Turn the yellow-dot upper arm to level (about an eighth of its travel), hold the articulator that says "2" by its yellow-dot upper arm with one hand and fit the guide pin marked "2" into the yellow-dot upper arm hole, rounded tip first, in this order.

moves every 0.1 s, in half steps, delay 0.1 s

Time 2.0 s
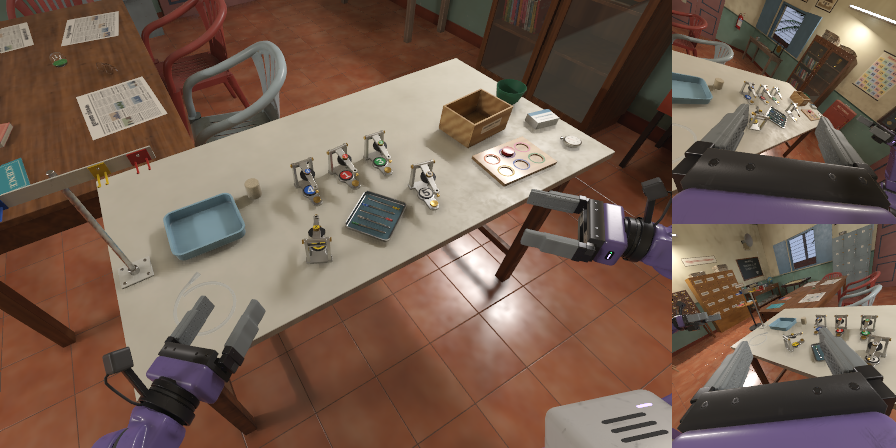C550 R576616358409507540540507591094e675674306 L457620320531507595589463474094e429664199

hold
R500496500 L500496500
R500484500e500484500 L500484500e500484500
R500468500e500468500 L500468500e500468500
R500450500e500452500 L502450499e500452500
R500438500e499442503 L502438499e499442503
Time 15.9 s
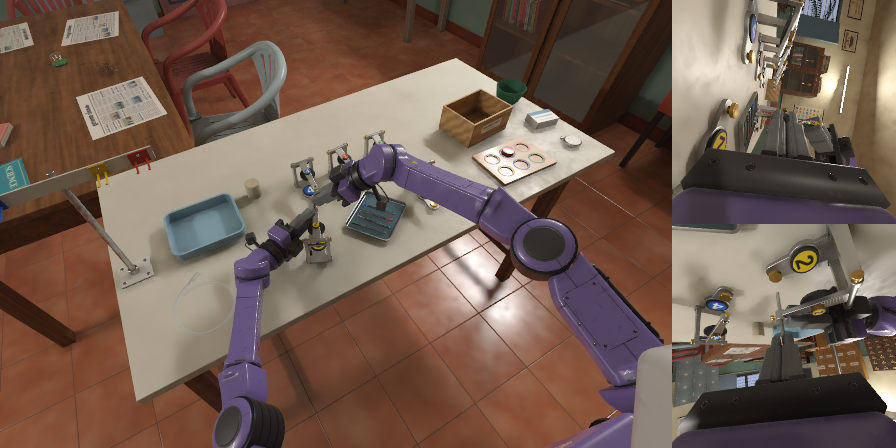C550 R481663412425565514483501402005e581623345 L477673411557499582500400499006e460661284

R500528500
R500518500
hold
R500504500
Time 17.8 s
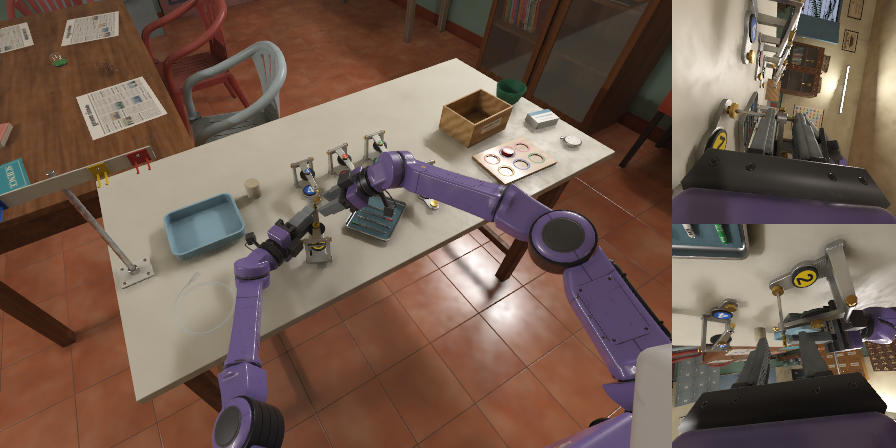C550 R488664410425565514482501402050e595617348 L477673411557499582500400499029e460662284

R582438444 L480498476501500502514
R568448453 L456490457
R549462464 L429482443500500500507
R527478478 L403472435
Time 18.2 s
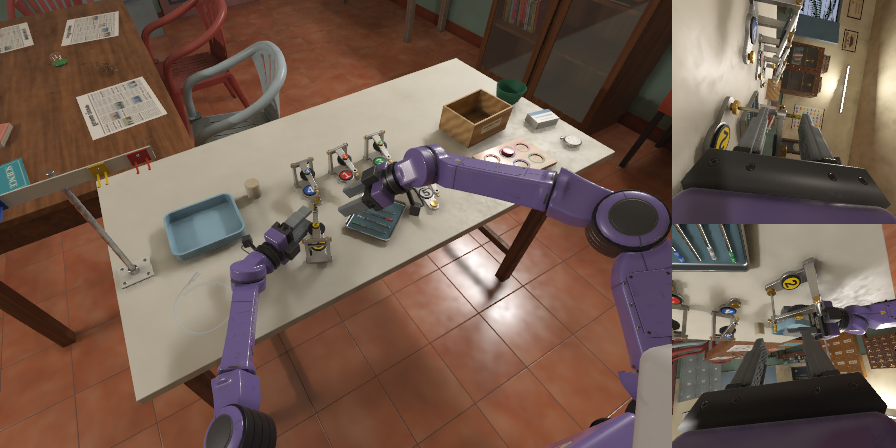C550 R500655403425564515482502402050e609608346 L474672408557499582500400499043e456663280

L393466435
L404466445
L429472460
L460484477
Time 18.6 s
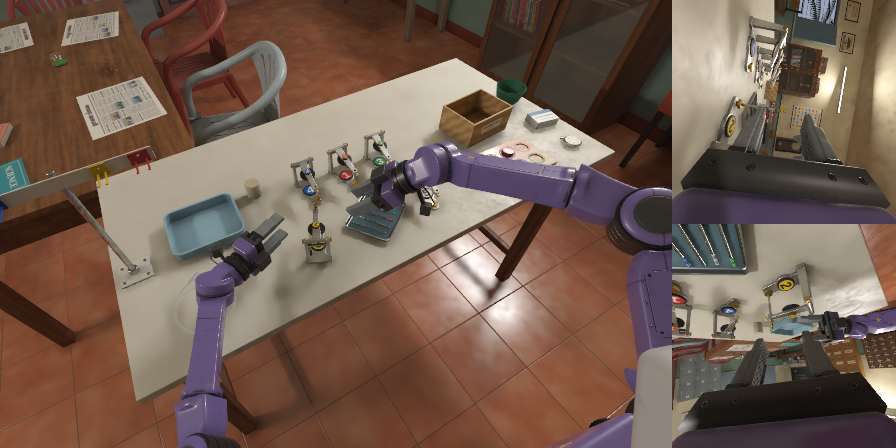C550 R503652400425564514482501402050e613606345 L456667396557499582500400499050e444661269

L482492491
hold
hold
hold
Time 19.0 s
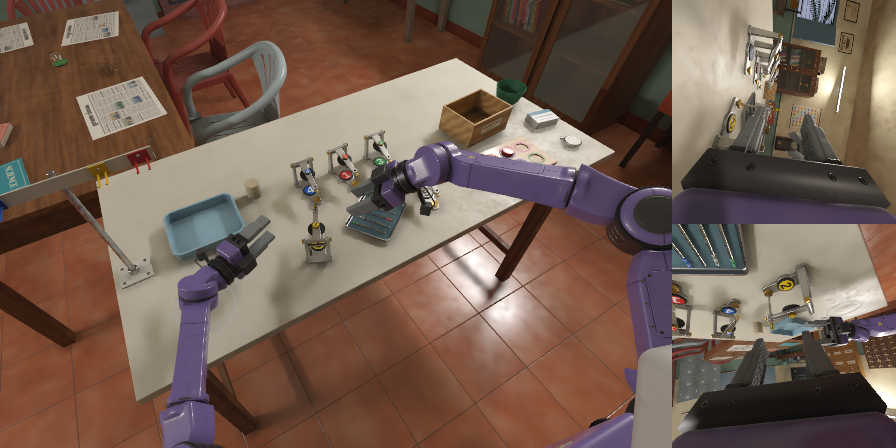C550 R503652400425564514482501402050e613606345 L452666394557499582500400499050e443661268

hold
hold
hold
hold
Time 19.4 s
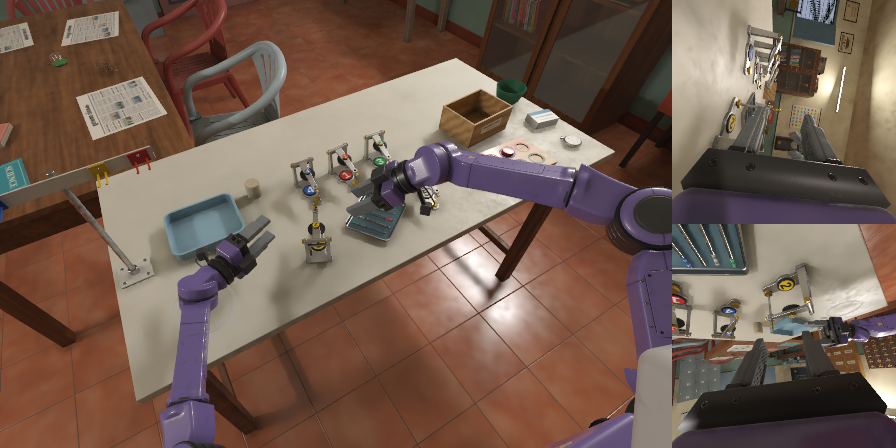C550 R503652400425564514482501402050e613606345 L453665394557499582500400499050e443661269

hold
hold
hold
hold
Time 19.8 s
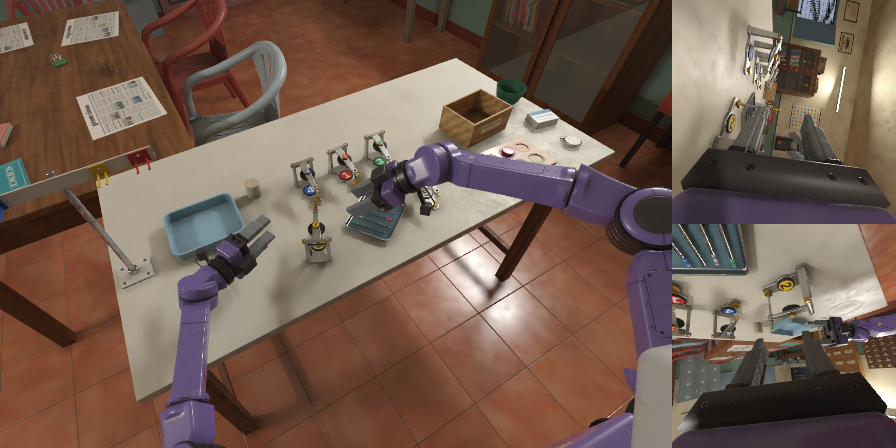C550 R503652400425564514482501402050e613606345 L453665394557499582500400499050e443661269

done
